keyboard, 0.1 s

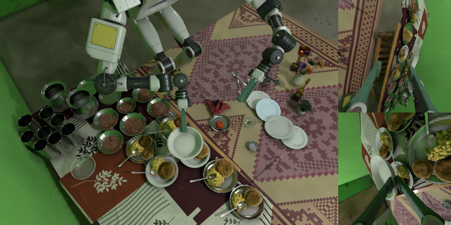R 6 1091 560, 4 68 -73, -3 73 68, 2. L 307 1033 694, -54 64 -54, -44 -77 -47, 80. Camera 1620, -6 85 52, 100 6 0

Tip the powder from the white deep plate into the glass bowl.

R> a15 f1 s11 e4 x2
